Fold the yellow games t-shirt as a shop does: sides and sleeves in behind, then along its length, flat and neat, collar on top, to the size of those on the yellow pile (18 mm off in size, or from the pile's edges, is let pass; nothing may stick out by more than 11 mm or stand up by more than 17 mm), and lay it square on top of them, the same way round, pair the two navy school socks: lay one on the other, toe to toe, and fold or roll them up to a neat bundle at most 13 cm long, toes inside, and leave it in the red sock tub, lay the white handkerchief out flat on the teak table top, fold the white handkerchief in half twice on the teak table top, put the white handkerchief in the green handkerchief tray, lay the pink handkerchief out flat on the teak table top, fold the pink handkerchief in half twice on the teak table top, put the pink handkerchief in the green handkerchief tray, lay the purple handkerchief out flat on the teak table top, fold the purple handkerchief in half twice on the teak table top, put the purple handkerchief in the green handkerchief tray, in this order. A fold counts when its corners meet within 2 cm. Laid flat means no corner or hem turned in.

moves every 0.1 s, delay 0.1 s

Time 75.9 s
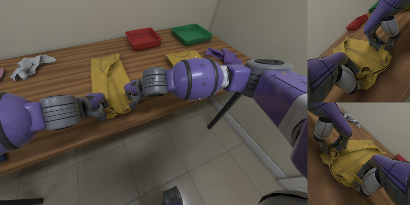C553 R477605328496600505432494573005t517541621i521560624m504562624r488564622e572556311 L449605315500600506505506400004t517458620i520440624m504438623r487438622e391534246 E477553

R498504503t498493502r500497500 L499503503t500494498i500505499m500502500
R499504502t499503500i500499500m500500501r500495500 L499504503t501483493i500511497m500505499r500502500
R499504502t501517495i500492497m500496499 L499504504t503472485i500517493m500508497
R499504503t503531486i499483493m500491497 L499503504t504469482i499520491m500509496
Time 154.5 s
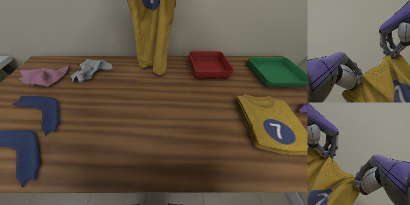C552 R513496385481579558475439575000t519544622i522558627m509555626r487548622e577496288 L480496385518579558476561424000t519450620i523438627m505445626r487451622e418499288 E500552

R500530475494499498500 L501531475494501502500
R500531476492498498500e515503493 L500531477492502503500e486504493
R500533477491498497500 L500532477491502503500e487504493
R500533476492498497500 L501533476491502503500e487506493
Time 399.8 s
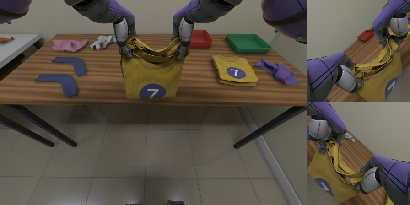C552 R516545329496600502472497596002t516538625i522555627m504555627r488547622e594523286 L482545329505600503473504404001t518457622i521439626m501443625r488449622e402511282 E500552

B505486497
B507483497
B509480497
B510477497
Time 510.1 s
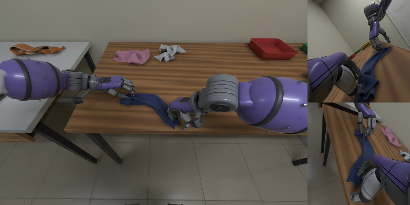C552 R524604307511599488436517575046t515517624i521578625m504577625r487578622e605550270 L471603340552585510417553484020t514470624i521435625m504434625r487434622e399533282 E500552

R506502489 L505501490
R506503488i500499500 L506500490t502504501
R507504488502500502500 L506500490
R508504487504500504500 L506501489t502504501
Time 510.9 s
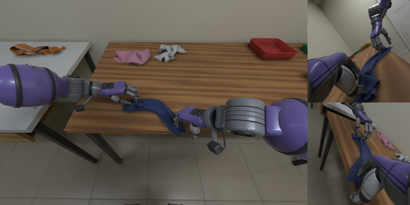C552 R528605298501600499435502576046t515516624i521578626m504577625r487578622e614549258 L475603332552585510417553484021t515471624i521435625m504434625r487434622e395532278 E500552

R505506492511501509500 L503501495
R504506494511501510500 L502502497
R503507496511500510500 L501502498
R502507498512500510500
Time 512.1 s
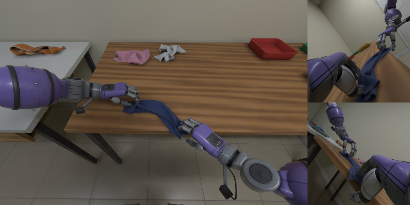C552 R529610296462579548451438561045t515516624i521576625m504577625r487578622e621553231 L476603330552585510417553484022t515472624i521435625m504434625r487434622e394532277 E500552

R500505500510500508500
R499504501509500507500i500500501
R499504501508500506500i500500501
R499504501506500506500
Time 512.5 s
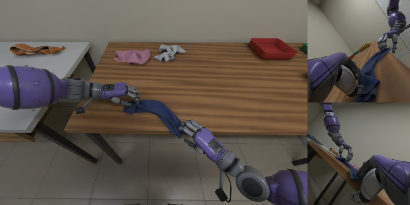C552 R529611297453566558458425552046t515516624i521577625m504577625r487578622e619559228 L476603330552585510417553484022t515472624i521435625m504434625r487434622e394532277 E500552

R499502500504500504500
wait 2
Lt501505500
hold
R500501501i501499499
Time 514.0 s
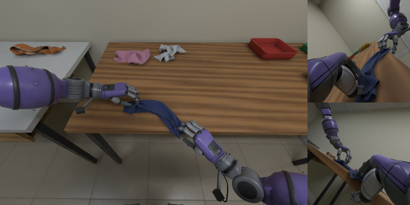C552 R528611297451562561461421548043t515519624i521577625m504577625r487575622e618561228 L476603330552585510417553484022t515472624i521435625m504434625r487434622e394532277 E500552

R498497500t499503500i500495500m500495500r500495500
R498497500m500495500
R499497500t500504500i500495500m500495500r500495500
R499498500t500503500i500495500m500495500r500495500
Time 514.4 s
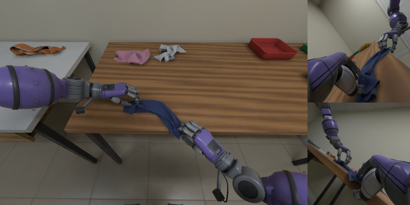C552 R527610297451562561461422548032t515524624i521571625m504571625r487569622e618561228 L476603330552585510417553484022t515472625i521435625m504434625r487434622e394532277 E500552

R499498501t500503500i500495500m500495500r500495500 Lt501505500
R498497501t500504500i500495500m500495500r500495500
R498496501t500504500i500495500m500495500r500495500
R498496501t500504500i500495500m500495500r500495500
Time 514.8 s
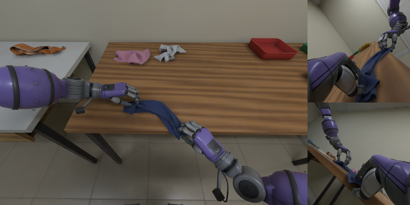C552 R527609297451562561461422548023t515527624i521566625m504565625r487563622e618561228 L476603330552585510417553484022t515472624i521435625m504434625r487434622e394532277 E500552

R499497502t500504500i500495500m500495500r500495500
R499497502t500504500i500494500m500495500r500495500
Rt500504500i500494500m500495500r500495500
R499498501t500504500i500494500m500495500r500495500
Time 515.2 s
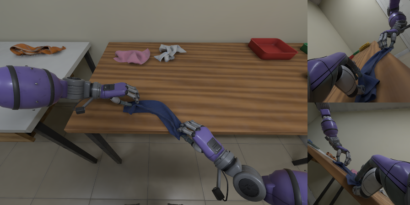C552 R526608298451562561461422548012t515532624i521559626m504559625r487557622e618561228 L476603330552585510417553484022t515472624i521435625m504434625r487434622e394532277 E500552

Rt500504500i500494500m500495500r500494500
Rt500505500i500493500m500494500r500494500
Rt500505500i500493499m500494500r500495500
Rt500506500i500493498m500494499
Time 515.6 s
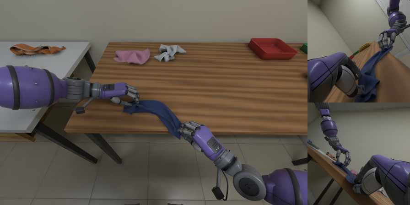C552 R526607298451562561461422548002t515536625i521554627m504553626r487550622e618560229 L476603330552585510417553484022t515472624i521435625m504434625r487434622e394532277 E500552

Rt500507500i500495499m500494499 Lt500504501
Rt500510498i499493498m500496498
Rt502527489i498483493m501490495
Rt505542477i497474487m502485491
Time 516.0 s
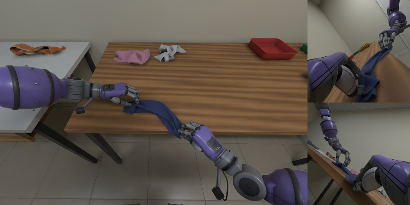C552 R526607298451562561461421548000t515538626i521552626m503551627r487547622e618560229 L476603330552585510417553484022t515472624i521435625m504434625r487434622e394532277 E500552

Rt507548470i497469483m502483490
Lt501504501
Rt507546471
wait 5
R500499501499499499500 L500501500
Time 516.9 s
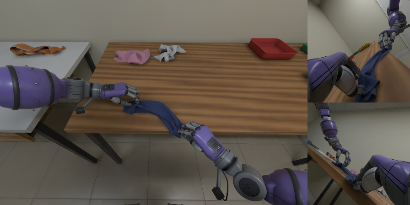C552 R526607298451562561461421548000t515540625i522551626m504550626r487547622e618560229 L476603330552585510417553484022t515472624i521435625m504434625r487434622e394532277 E500552

R500496501497497498500
R500494502496495497500
R501493502497495497500t505540478i496474487m501486492
R500491502497495497500t504533484i497478490m501488494
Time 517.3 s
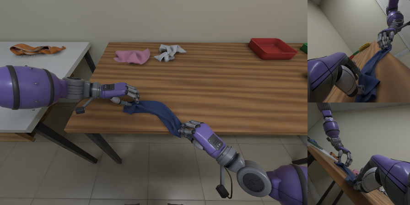C552 R526605298450566556456425549000t515540625i522551626m504550626r487547622e619558229 L476603330552585510417553484022t515472624i521435625m504434625r487434622e394532277 E500552

R500491501496495496500t502525489i497483492m501490495
R499490502495495495500t502524490i497483493m499490495
R499490502494495494500t502526489
R498490504494496493500t502527489
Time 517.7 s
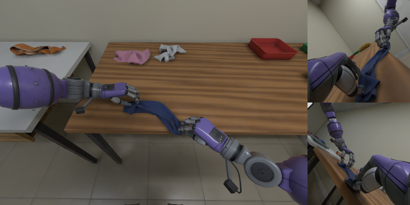C552 R526601298451572548448431550000t516539625i524550626m505549627r487547622e621552231 L476603330552585510417553484022t515472624i521435625m504434625r487434622e394532277 E500552

R497491505493497492500t502528488i495483492m501491495
R496490505493497492500t502529487
R496490506494497492500t503530487i495482492m501491495
R495491507494497493500t503530486i497480491m501490495
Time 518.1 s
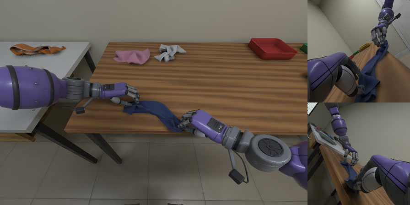C552 R525597300457582539438442554000t515540625i522551626m504549626r487547622e622547235 L476603330552585510417553484022t515472624i521435625m504434625r487434622e394532277 E500552

R495491508493497492500t504531485
R494490510492497491500t504533485i496480491m503491495
R492490512491497490500t505537482i497477489m503489494 L500502500
R490491513490496488500t506539479i496475487m503488493
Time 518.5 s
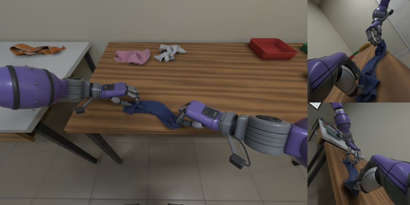C552 R523594303466590528430456556000t515540625i522551626m503548626r487547622e621541244 L476603330552585510417553484022t515472624i521435625m504434625r487434622e394532277 E500552

R489493514489495487500t506542476i496473486m502486492
R488495516489496486500t507545472i495471484m501485491
R487497517489497485500t507546471i495470483e475479546
R485498517490497485500e470477546
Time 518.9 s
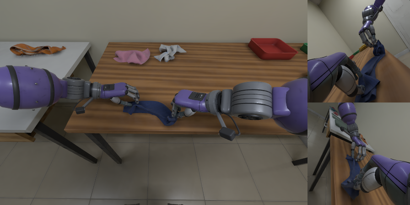C552 R519592309484598512420480557000t515540625i522551626m504548626r487547622e616534261 L476603330552585510417553484022t515472624i521435625m504434625r487434622e394532277 E500552

R484499517490498485500e468481542
R484500518490498484500e462482541
R484499518490498485500
R484500516491498485500 L499500500
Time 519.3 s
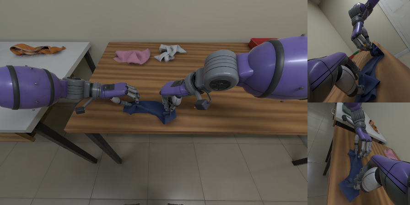C552 R513592316506600496416507554000t515541625i522551626m504549626r487547622e602525279 L476603330552585510417553484022t515472624i521435625m504434625r487434622e394532277 E500552

R485500514491498486500 L498497500
R487501512492499487500 L495492500
R488502510493500488500 L492487500
R490505508493501490500 L489485500499500502500t500502500i500497501m500497500r500497500
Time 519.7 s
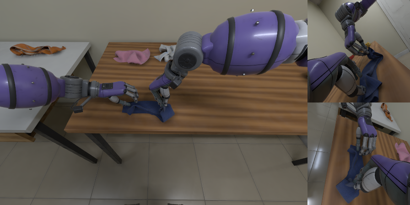C552 R508592321526595484419531550000t515541625i522551626m504549626r487547622e585521291 L475601330552585510417553484025t516475625i521435625m504434625r487434622e394531276 E500552

R491507508494501490500 L488486500499500503500t499500499i500497500e494491494
R492510508494501490500 L488489500499501504500t499502499i500495500m500496500r500495500e493494492
R492511506495501491500 L487491501499501504500m500497500e494497493
R492511505495501492500 L487492501499500504500t500503500i500496500m500496500r500496500e494494492
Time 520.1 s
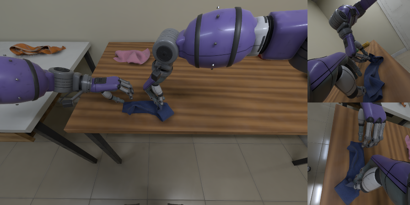C552 R505595324539588474426547548000t515541625i522552626m504549626r487547622e572521297 L469595330548587509414549484031t515476624i521431625m504431625r487430622e391527273 E500552

R493512505495501492500 L486493500499500504500e495492493
R494512505496500492500 L486494500499500504500t500503500i500497500m500496500r500497500e495494493
R495511503496500493500 L487495500499500504500e496497495
R496507502497500495500 L490496500t500502500
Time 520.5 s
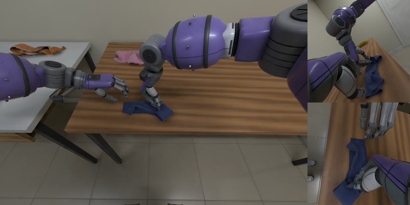C552 R502600326549581468432559544000t515541625i522552626m504549626r487547622e561524300 L463593330543590508412544483038t515479624i521427625m504426625r487426622e389525270 E500552

R499503501 L495498500i500499500
R500501500
hold
hold
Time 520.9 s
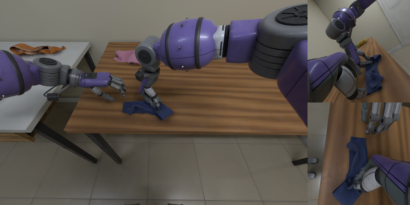C552 R502601326551579466434562543000t515541625i522552626m504549626r487547622e556525301 L461592330542591507411542483040t515481624i521426625m504425625r487425622e388524269 E500552

R498499502
R495499503
R493499503
R494499503t506544472i495470483
R496498503503500504500t504534481i496478489m501491493r500503500
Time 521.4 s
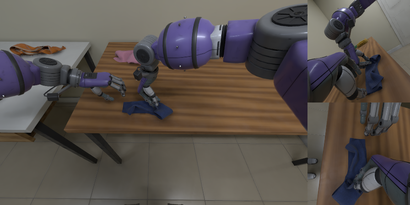C552 R500600327551579466434562543000t515541625i522552626m504549626r487547622e555525301 L461592330542591507411542483040t515481624i521426625m504425625r487425622e388524269 E500552

R498498502505500507500t501511494i498495496m500503497r500508500e514496498
R499498501506500508500t500493499i499507499m499511499r500510500
R498499501506500509500t499499500i498499499m499502500r500503500
R497499501506500509500t500493501i499503499m499505500r500505500
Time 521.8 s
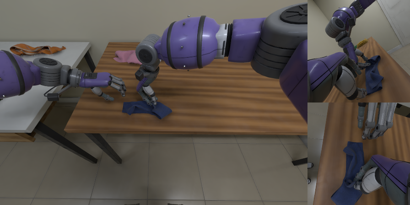C552 R498600328545584471430554547000t515541623i522555626m504554625r487554622e558525301 L461592330542591507411542483040t515481624i521426625m504425625r487425622e388524269 E500552

R498499502506500509500t500494501i499504500m500503500r500505500
R498499502506500509500t500490500i500510500m500510500r500509500
R497500502506500510500t500498500i500503500m500502500r500503500e516499496
R496500502506500510500t500495500i500505500m500505500r500506500
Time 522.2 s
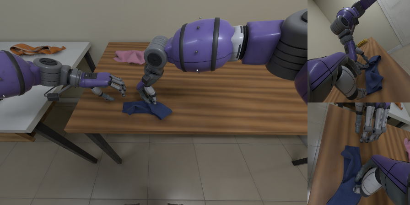C552 R497600329533592479423539551012t515533624i521560625m504560625r487561622e566525299 L461592330542591507411542483040t515481624i521426625m504425625r487425622e388524269 E500552

R496500502506500510500t500498500i500502500m500502500r500503500
R496501503506501510500t500492500i500507500m500508500r500508500
R496502503506500510500t500498500i500502500m500502500r500502500
R496501502506500509500t500494500i500506500m500506500r500506500
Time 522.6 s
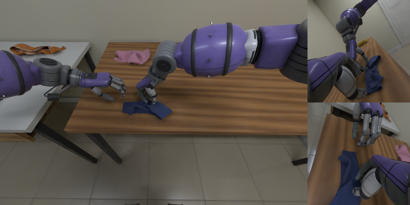C552 R495600330519597488419522554022t515528624i521565625m504566625r487566622e572526297 L461592330542591507411542483040t515481624i521426625m504425625r487425622e388524269 E500552

R496501502506500509500t500498500i500502500m500502500r500502500
R496502502506500509500t500493500i500506500m500506500r500506500
R496502503506500509500t500498500i500502500m500502500r500501500
R496502503506500509500t500494500i500506500m500506500r500505500
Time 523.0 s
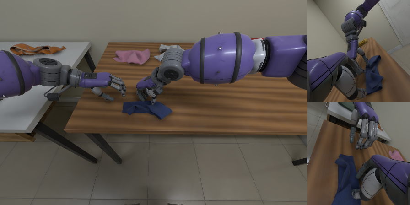C552 R492601332506600497417506555032t515523624i521570625m504571625r487572622e577529295 L461592330542591507411542483040t515481624i521426625m504425625r487425622e388524269 E500552

R496502502506500508500
R498501501503500505500
R499500500501500502500
R500500500
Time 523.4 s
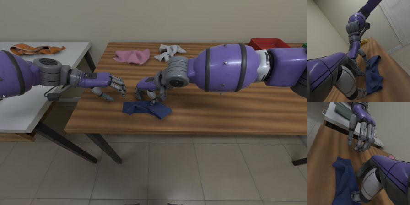C552 R490601333495600504417493555043t514518624i521576625m504576625r487576622e581533294 L461592330542591507411542483040t515481624i521426625m504425625r487425622e388524269 E500552

hold
Rm500499500 Lt500499500r500501500
R500498500 Lt501495500i500503500m500502500
R500494500t501501500m501500500r500499500 Lt500498500i500502500r500503500
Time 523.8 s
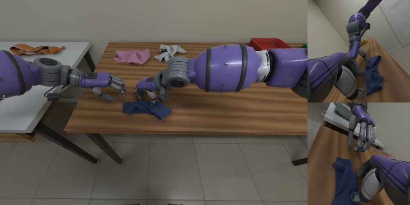C552 R490601333494600504417493555044t514518624i521576625m504576625r487576622e581533294 L461592330542591507411542483040t515480624i521426625m504425625r487426622e388524269 E500552

R501491500i500499500m500499500 Lt500494499i500504499m500502499
R502490500i500498500 Lt501484496i500509498m500505498r500503500
R503491501t500505500i500497500m500498500r500495500 Lt500501500i500501500m500501500
R504492500t500502500i500498500r500499500 L501501500500500499500t501491498i500505500m500503500
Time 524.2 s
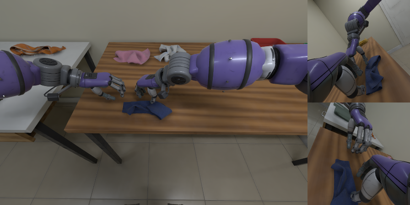C552 R491598333494600504417493555042t515518624i521575625m504575625r487575622e582532293 L461592330542591507411542483023t516469622i521433624m504430624r487429622e388524269 E500552

R509494496500503501500t500506499i500497499m500498499e510495495 L504503500500500498500t499507502i500498501m500500501
R515496491501507502500t499500500i500499500m500499500r500501500e518500490 L508504499501500496500t500497500i500502500m500501500
R524498483502509502500t500503500i500498500e528505483 L513506498501500495500t499507502i500497501m500500501
R531499476502509502500t500498501i500500501m500499501r500499500e534507477 L515509498501500495500
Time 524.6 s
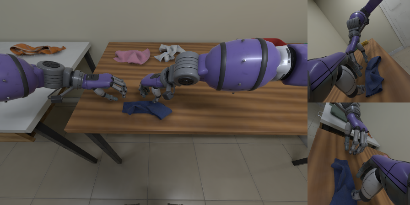C552 R496595330493600506421491560035t515522624i521572625m504573625r487574622e586531291 L464593330545589508413546483024t515471624i521433625m504430625r487430622e388526270 E500552

R533499474501509502500t500504500i500499500m500499500 L515511499501500495500
R530499476501509502500t500499500i501500500m501500500r500498500 L513510499501500496500t500502500
R521500482501508501500m500499500 L510510499501500497500
R513502488501506501500 L506510500
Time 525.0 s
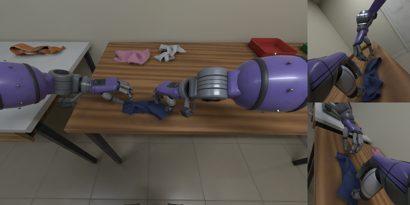C552 R509595320491599510430487570034t515523624i521572625m504573625r487573622e601534280 L470597329551586509416552484030t515476625i521431626m504430626r487430622e389531271 E500552

R507505493 L504510500
R504507497i499500500 L503510500
R502508498 L502509500
R501507499 L501507501
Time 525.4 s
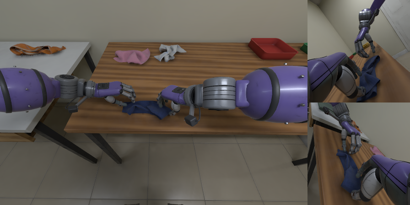C552 R512597318490599511433486573035t515522624i521572625m504572625r487572622e604536276 L472601329552585509416552485030t515476624i521431626m504430626r487430622e391535273 E500552

R500504500
hold
hold
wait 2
R500504500
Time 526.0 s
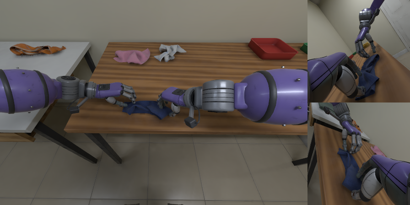C552 R512598317491599510433486573035t515522624i521572625m504572625r487572622e604537276 L472602329551585509416552485029t515475624i521431626m504430626r487430622e391536273 E500552

R500509500 Lt500502501
R500512500499500500500
R500512500 Lt500503501
R500509500
